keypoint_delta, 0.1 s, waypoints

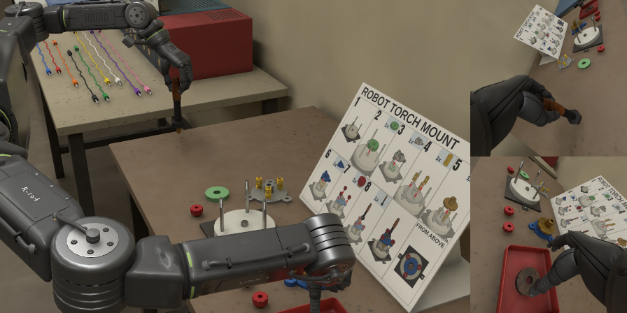R 120 632 719, 0 100 0, 27 0 96, 78, tips 13 -6 105, 21 85 105, 6 85 106, -9 34 54, -18 33 49. L -160 525 1406, 0 100 0, -90 0 43, 15, tips 13 -24 105, 18 -53 106, 4 -50 105, -10 -45 102, -23 -46 92. Base. Camera 715, -1 46 89, 100 2 0

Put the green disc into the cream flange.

R477453561500500501501500501t500500500i500500500m500500500r500500501l500500501 L499500501513500494487500506t502486496i499514495m500502499r500500500l500500500 B500500500
